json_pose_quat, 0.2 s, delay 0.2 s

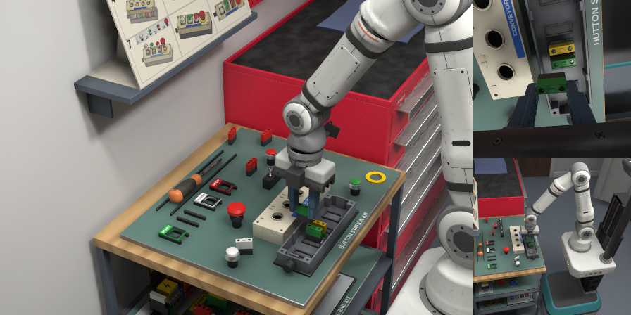R 411 -51 903, 1 0 -100, -100 8 -1, 33. Base. Camera -116 1024 1799, 45 -71 -54, -85 -52 -3
{"arm": {"position": [0.411, -0.051, 0.903], "rotation": [0.003, -0.677, 0.736, -0.006], "gripper": 0.033}, "base": [0.000, 0.000, 0.000]}

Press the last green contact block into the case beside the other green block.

{"arm": {"position": [0.392, -0.046, 0.867], "rotation": [0.001, -0.708, 0.707, -0.002], "gripper": 0.000}}
